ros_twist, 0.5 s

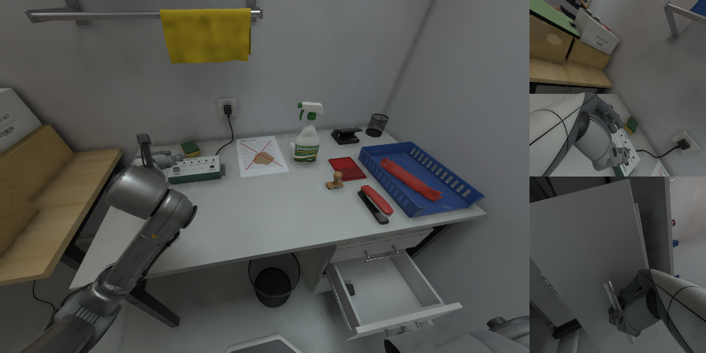R 147 -546 362, 43 -63 -64, 83 -1 56, 0, tips 18 44 133, 25 53 135, 6 60 134, -12 57 131. L 621 149 950, 79 -49 -37, -45 -87 21, 34, tips 15 -26 134, 25 -76 135, 6 -76 135, -11 -76 131. Base. Head -11 43. Camera 134 -18 1286, 72 -14 -68, -20 -98 0

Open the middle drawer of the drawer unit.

right_twist: {linear: {x: -0.025, y: -0.001, z: 0.000}, angular: {x: 0.00, y: 0.00, z: 0.00}}
right_gripper: {position: 0.000}
right_thumb: {thumb_x: -0.002, thumb_y: 0.001, thumb_z: 0.000}
right_index: {index_x: -0.001, index_y: -0.006, index_z: -0.003}
right_middle: {middle_x: 0.000, middle_y: 0.000, middle_z: 0.000}
right_ring: {ring_x: 0.000, ring_y: 0.000, ring_z: 0.000}
left_twist: {linear: {x: 0.000, y: 0.000, z: 0.000}, angular: {x: 0.00, y: 0.00, z: 0.00}}
left_gripper: {position: 0.033}
left_thumb: {thumb_x: 0.000, thumb_y: 0.000, thumb_z: 0.000}
left_index: {index_x: 0.000, index_y: 0.000, index_z: 0.000}
left_middle: {middle_x: 0.000, middle_y: 0.000, middle_z: 0.000}
left_ring: {ring_x: 0.000, ring_y: 0.000, ring_z: 0.000}
cmd_vel: {linear: {x: 0.000, y: 0.000}, angular: {z: 0.000}}
head: {pan: 0.00, tilt: 0.00}
